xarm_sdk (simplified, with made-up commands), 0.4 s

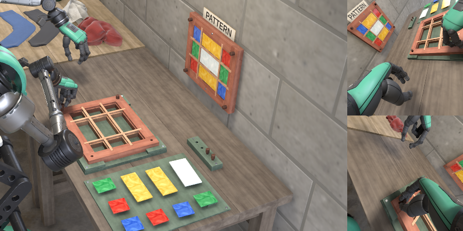R 332 136 58, -3 -1 -100, 87 50 -3, 4, tips 14 36 125, 24 51 126, 6 59 126, -10 43 56, -22 42 51. L 453 323 116, 0 0 -100, -70 71 0, 26, tips 15 -26 125, 24 -67 126, 7 -67 125, -10 -40 66, -22 -39 59. Base. Camera -173 -1449 1159, 43 71 -57, 88 -48 7
right.set_servo_cartesian([331.7, 136.1, 58.5, -178.4, -0.1, 120.1])
right.set_gripper_position(38)
right.move_thumb(14.5, 35.8, 124.8)
right.move_index(23.9, 51.5, 125.7)
right.move_middle(6.4, 58.7, 125.6)
right.move_ring(-9.9, 42.6, 55.7)
right.move_little(-22.2, 42.1, 50.8)
left.set_servo_cartesian([453.2, 322.7, 115.9, 179.9, 0.0, -135.5])
left.set_gripper_position(232)
left.move_thumb(15.1, -26.1, 124.6)
left.move_index(23.7, -67.5, 125.9)
left.move_middle(6.6, -67.1, 125.5)
left.move_ring(-9.8, -39.9, 65.7)
left.move_little(-21.7, -39.2, 59.5)
base.move(0.0, 0.0, 0.0)

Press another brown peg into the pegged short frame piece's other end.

right.set_servo_cartesian([324.3, 126.1, 76.4, -178.8, 0.4, 120.0])
right.set_gripper_position(178)
right.move_thumb(14.4, 27.4, 124.7)
right.move_index(23.9, 67.4, 126.6)
right.move_middle(6.4, 68.4, 125.6)
right.move_ring(-9.9, 42.6, 58.7)
right.move_little(-21.2, 40.1, 53.8)
left.set_servo_cartesian([453.4, 322.7, 115.7, 179.8, 0.0, -135.5])
left.set_gripper_position(234)
left.move_thumb(14.4, -25.7, 124.6)
left.move_index(23.7, -67.6, 125.9)
left.move_middle(6.6, -67.0, 125.4)
left.move_ring(-9.9, -40.6, 65.2)
left.move_little(-21.6, -39.7, 59.1)
